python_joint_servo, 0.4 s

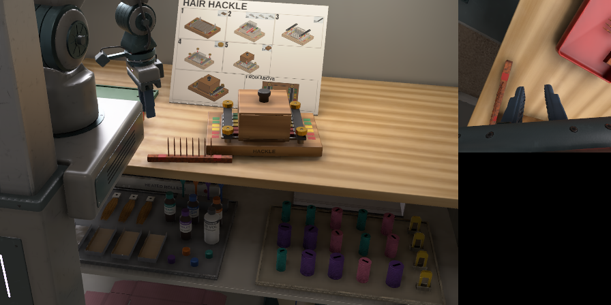R joints 10 32 -5 146 31 -1 11, 345 -84 108, 4 -6 -100, 83 56 0, 28. Torso joints 585. Base. Camera -883 -466 716, 86 13 -49, 16 -99 2
arm.servo_j([0.175, 0.554, -0.080, 2.547, 0.536, -0.016, 0.200])
arm.gripper.move(0.028)
torso.move(0.585)
base.move(0.000, 0.000, 0.000)

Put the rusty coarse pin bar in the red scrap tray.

arm.servo_j([0.486, 0.535, -0.123, 2.515, 0.564, 0.111, 0.227])
